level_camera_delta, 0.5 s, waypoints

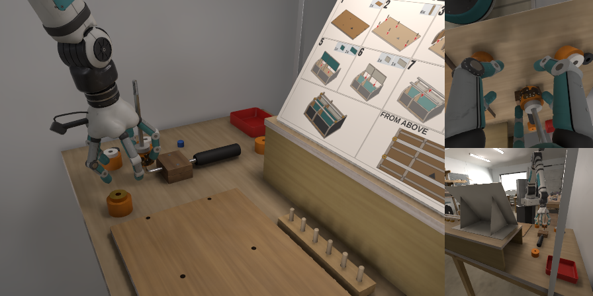R -203 384 692, 12 98 17, 58 -21 78, 94, tips 0 -54 147, 52 -17 147, 33 45 147, -32 44 146, -52 -17 147. Base. Camera 455, 0 45 89, 100 0 0

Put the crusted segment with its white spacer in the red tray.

R503499504500500500486t500505500i494503500m495495500r504495500l506502500
